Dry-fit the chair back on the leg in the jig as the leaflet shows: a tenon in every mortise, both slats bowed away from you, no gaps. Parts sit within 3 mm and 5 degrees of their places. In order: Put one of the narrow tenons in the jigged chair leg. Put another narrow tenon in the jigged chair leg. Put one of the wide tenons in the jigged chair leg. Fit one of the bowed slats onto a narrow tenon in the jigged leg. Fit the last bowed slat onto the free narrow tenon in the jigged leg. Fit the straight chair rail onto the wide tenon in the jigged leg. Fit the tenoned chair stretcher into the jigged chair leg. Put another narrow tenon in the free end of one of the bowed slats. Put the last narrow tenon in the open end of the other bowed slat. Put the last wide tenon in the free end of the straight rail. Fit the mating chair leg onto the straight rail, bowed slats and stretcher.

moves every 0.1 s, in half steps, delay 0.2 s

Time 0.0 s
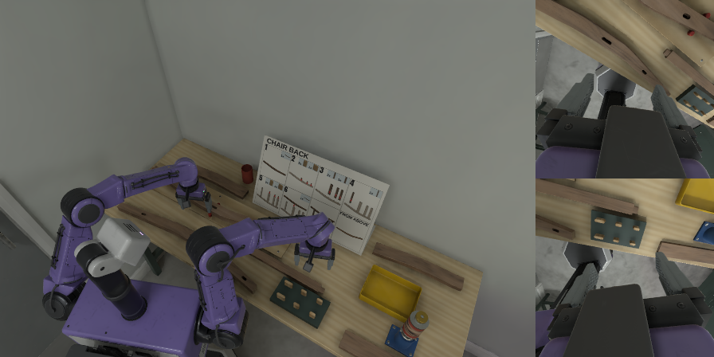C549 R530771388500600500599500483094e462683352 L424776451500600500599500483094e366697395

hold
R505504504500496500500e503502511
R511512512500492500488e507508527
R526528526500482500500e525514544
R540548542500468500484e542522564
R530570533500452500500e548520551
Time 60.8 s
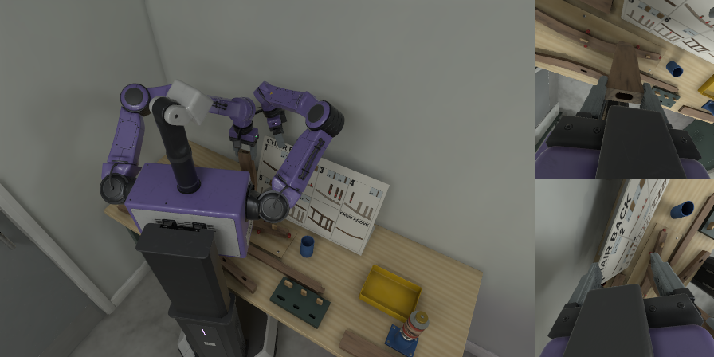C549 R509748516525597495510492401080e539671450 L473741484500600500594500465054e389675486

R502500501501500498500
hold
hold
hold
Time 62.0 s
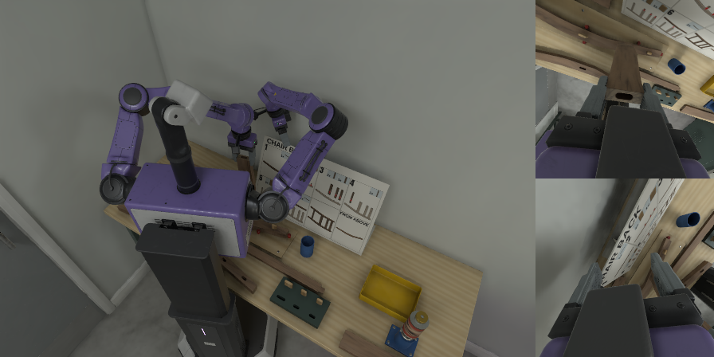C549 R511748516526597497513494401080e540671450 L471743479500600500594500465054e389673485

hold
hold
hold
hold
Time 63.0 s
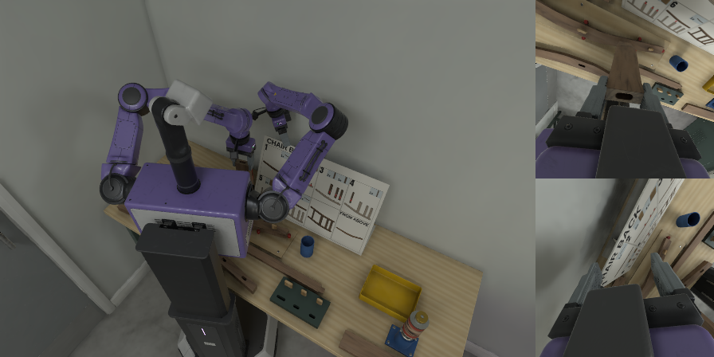C549 R511748517526597497513494401080e540671450 L470745476500600500594500465054e389674485

L500512500
L500512500
L498512499
L498512499
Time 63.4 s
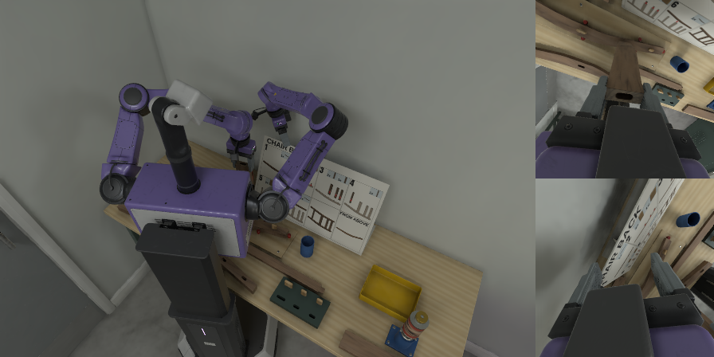C549 R511748517526597497513494401080e540671450 L470747476500600500594500465054e389674485

L500512500
L501512498
L501514498
L501514498
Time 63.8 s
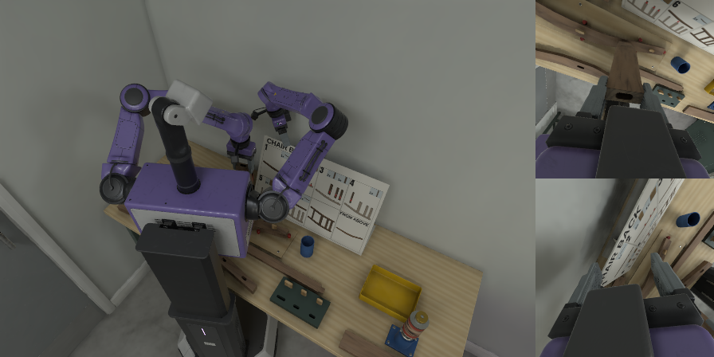C549 R511748517526597497513494401080e540671450 L470750476500600500594500465054e389675486

L498512499
L498512499
L498514499
L500498500
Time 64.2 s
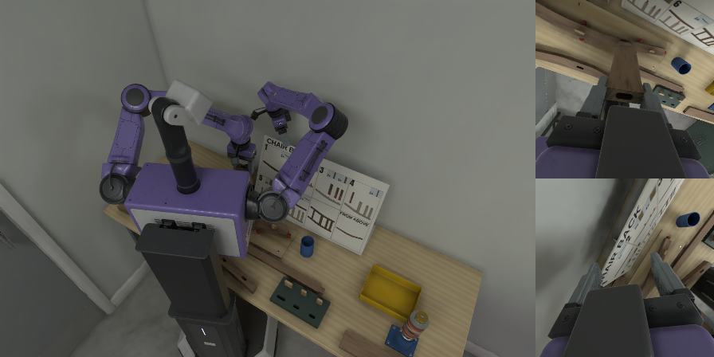C549 R511748516526597497513494401080e540671450 L470751476500600500594500465054e390675486

hold
hold
hold
hold
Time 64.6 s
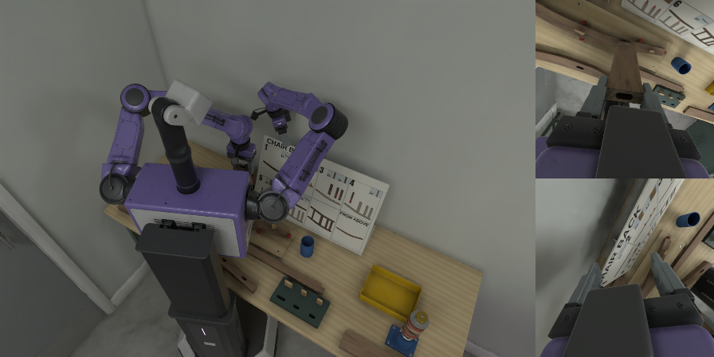C549 R511749517526597497513494401080e540671450 L470751476500600500594500465054e390675486

hold
hold
L502500501500500500522
hold
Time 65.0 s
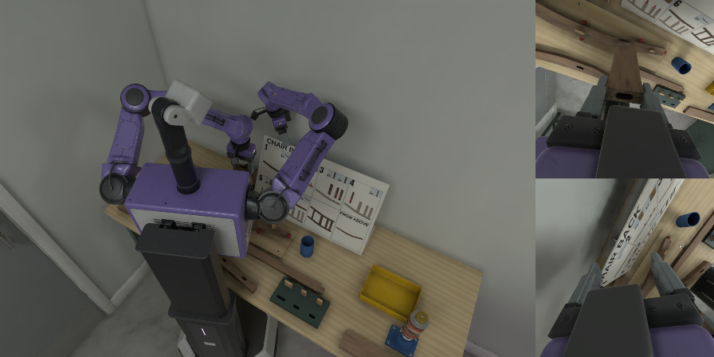C549 R511748516526597497513494401080e540671450 L470751476500600500594500465054e390675486

hold
hold
hold
hold
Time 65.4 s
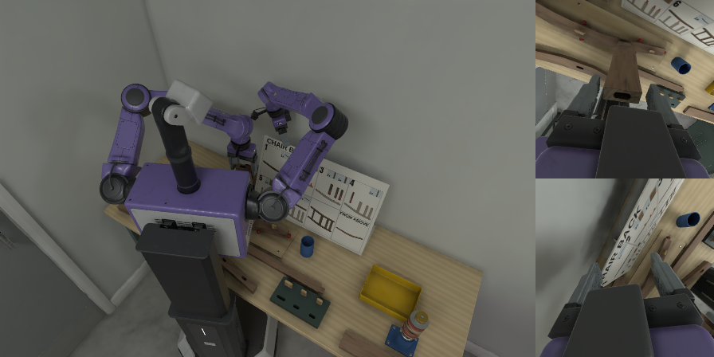C549 R511748517526597497513494401080e540671450 L471751476500600500594500465076e390675486

hold
L500492500
L498484499
L498466499
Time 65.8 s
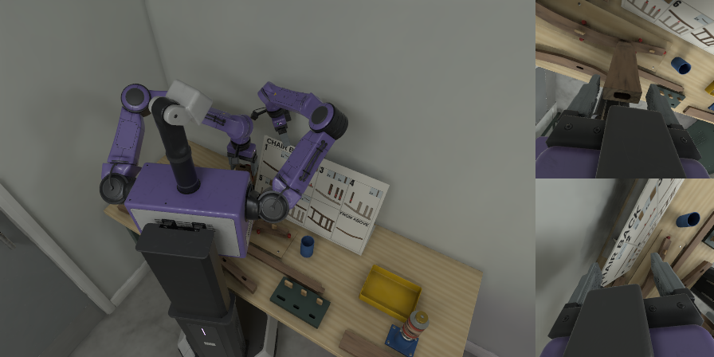C549 R511748517526597497513494401080e540671450 L470751476500600500594500465076e390675486

L498448499e491482489
L497422503500496500500e486474482
L492408512500490500500e481468478
L471416544500482500500e461472483
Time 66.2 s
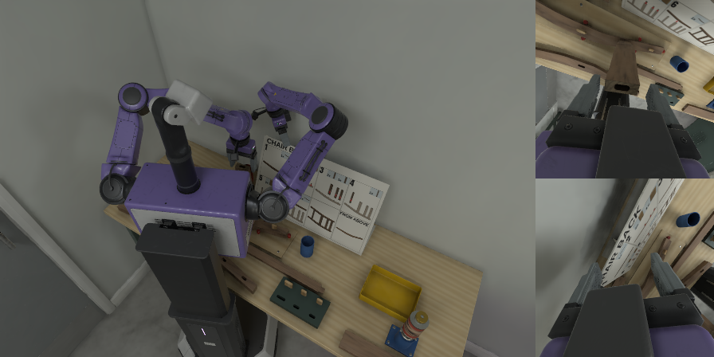C549 R511748517526597497513494401080e540671450 L470743476500600500594500466076e388672484

L447440577499474502500e443486494
L427484604499466502500e431504508
L419520616500462500500e431518518
L419550618500460500500e436528521
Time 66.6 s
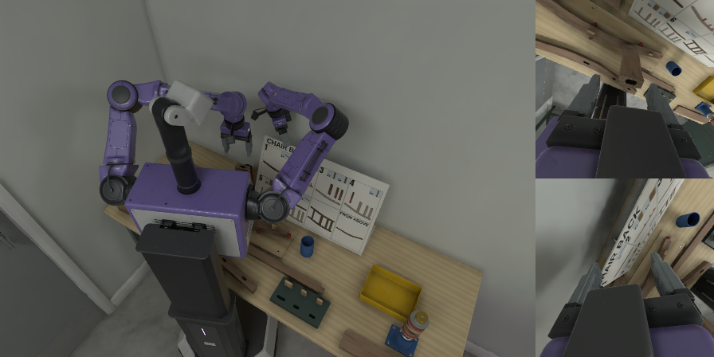C549 R511748516526597497513494401080e540671450 L463731486500600500598500479076e380669482

L422566613500458500500e442534523
L426574608500454500500e450536521
L426580606502452501500e459538522
L429584603502452501500e465540521
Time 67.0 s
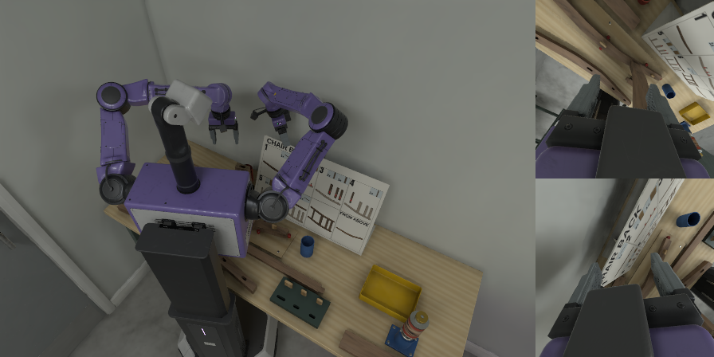C549 R511748517526597497513494401080e540671450 L451739504500600499600500501076e371673485

L432590599502452501500e473544521
L436596594502452501500e481546522
L441604591502452501500e487550523
L447614583502452501500e495554526
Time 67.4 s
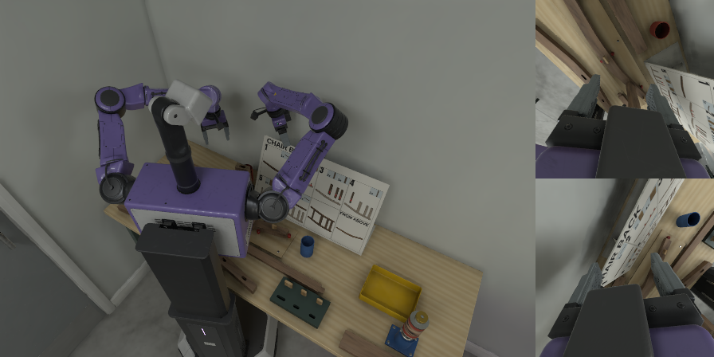C549 R511748517526597497513494401080e540671450 L439754522500600499596500529076e365680489

L455624572502452501500e503558528
L462634560502454501500e511564528
L470640548502454499500e517568528
L477646537502458499500e522570525
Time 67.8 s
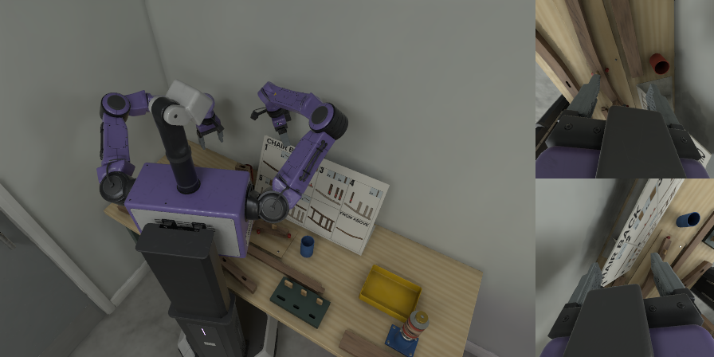C549 R511748517526597497513494401080e540671450 L429777537499600499581501558076e364692495

L484648527502460499500e529574523
L489652518502462499500e536578521
L492650512502466501500e539588517
L496636507502472499500
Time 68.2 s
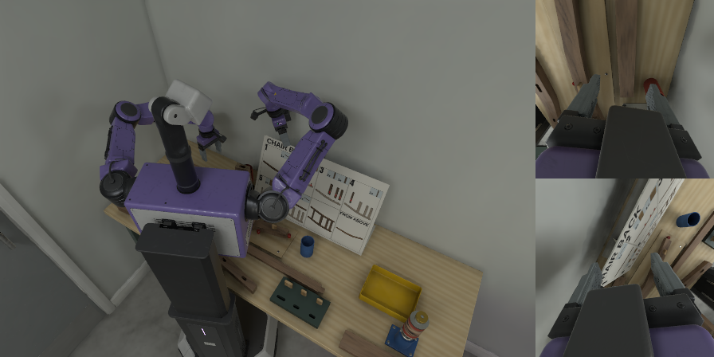C549 R511748517526597497513494401080e540671450 L426799542500600499567501575076e367701498

L501614502502480499500
L502580501
L504548499
L502522499
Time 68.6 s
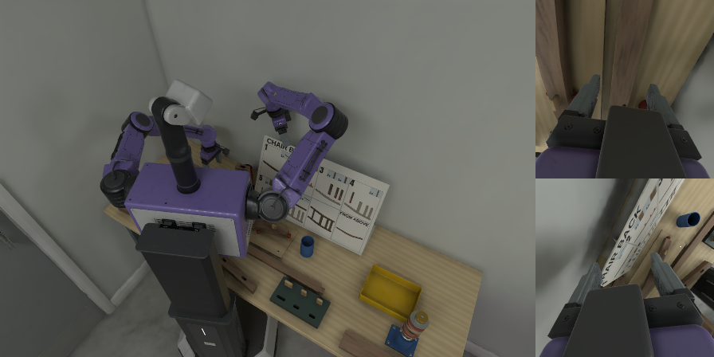C549 R511748517526597497513494401080e540671450 L425823544500600499553501585076e374717500

hold
L500502500500500500500
hold
hold
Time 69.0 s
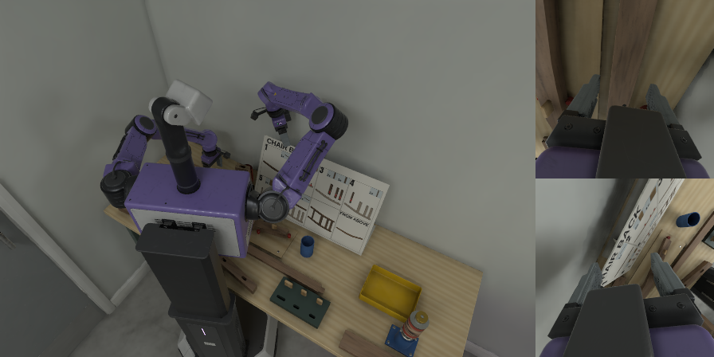C549 R511748516526597497513494401080e540671450 L425826543500600500553500585076e375719500

hold
L502516499
L502534499
L501544498
L500542500e507534496
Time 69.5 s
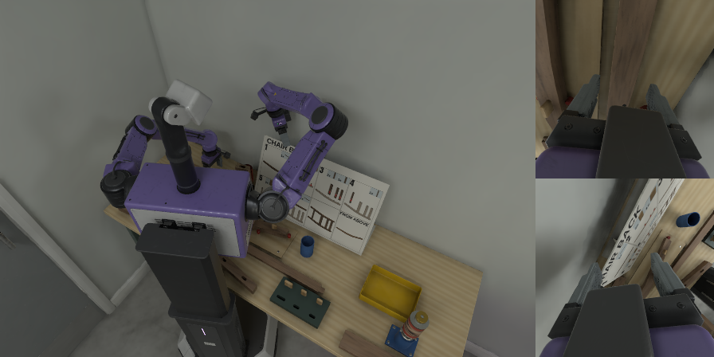C549 R511748516526597497513494401080e540671450 L425827543500600500553500585076e376721500

L500528500
L500514500
hold
hold
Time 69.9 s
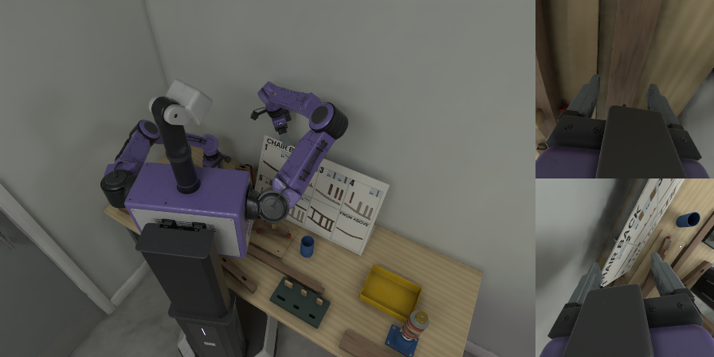C549 R511748517526597497513494401080e540671450 L425834543500600500553500585076e378726500

hold
L500502500
L500506500
L500510500
L500514500
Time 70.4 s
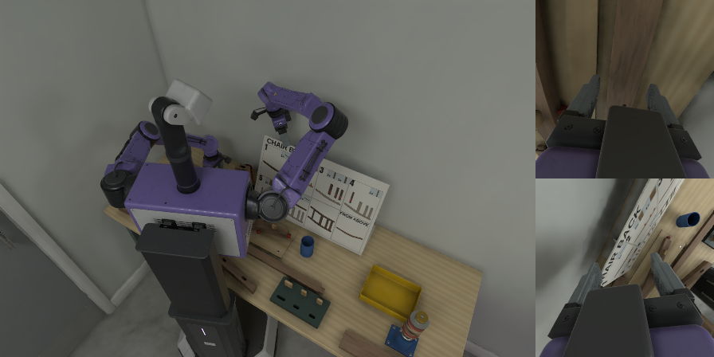C549 R511748517526597497513494401080e540671450 L425834543500600500553500585076e378726500

L500514500
L500514500
L500512500
L501514498
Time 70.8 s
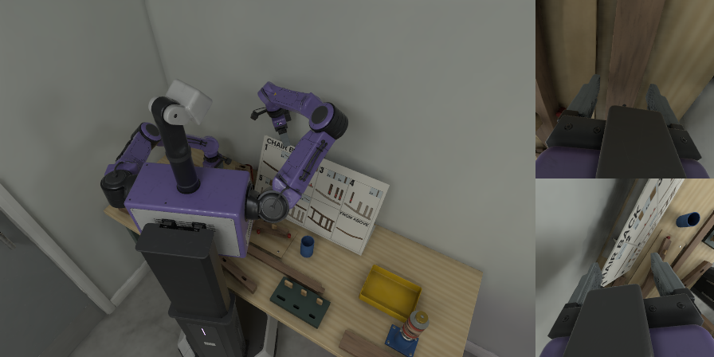C549 R511748517526597497513494401080e540671450 L425836543500600500553500585076e379728499

L500514500
L500514500
L500512500
L500512500
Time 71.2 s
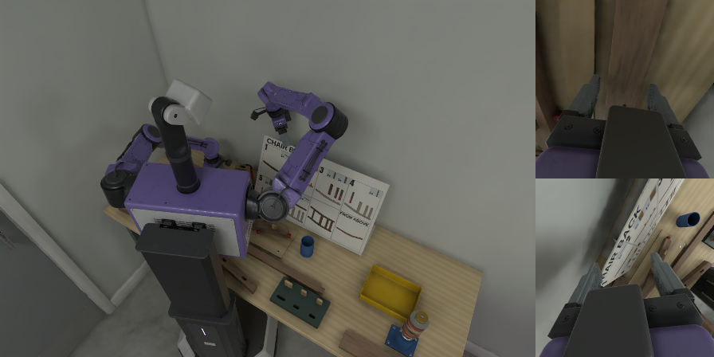C549 R511748517526597497513494401080e540671450 L425839543500600500553500585076e379730499

L500512500
L500514500
L500514500
L500514500
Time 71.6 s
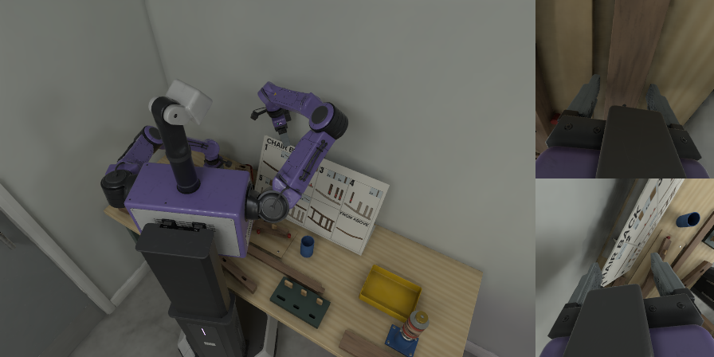C549 R511748517526597497513494401080e540671450 L425841543500600500553500585076e380732499

L500510500
hold
hold
hold
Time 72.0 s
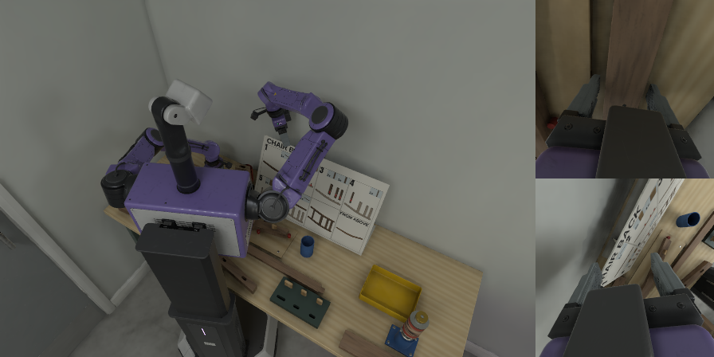C549 R511748517526597497513494401080e540671450 L425843543500600500553500585076e381733498

L500500500500500500460
L500500500500500500460
L500500500500500500460
L500500500500500500490
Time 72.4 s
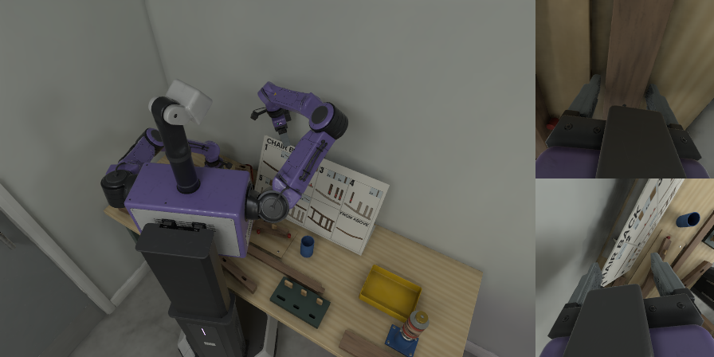C549 R511748517526597497513494401080e540671450 L425843543500600500553500585058e381733498

L500500500500500500490
L500500500500500500490
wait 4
R497494497499498502500 L500492500
R492488492499494504500 L500482500
R482474484497488510500 L500464500e482470505
R474460476494482515500 L499446498e474462509
R464444467492474521500 L499424496498500499500e470446510
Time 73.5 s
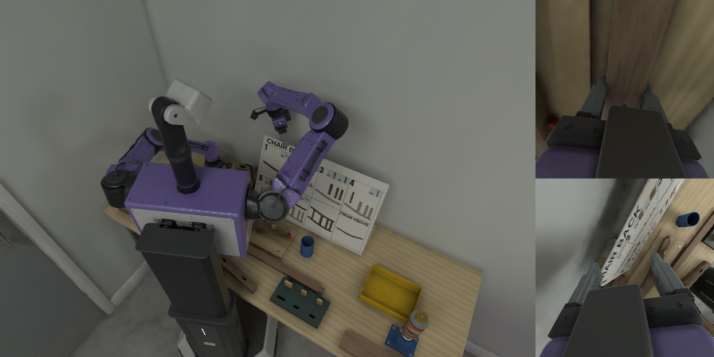C549 R510747516525597497515493401080e540671449 L425842544500600500553500585054e380731499

R457434461492466527500 L498406493492500498500
R452430457493460533500 L498386479481502495500
R450428455494456538500 L498370464469504491500
R449426454495452540500 L494362446462506489500e443440496
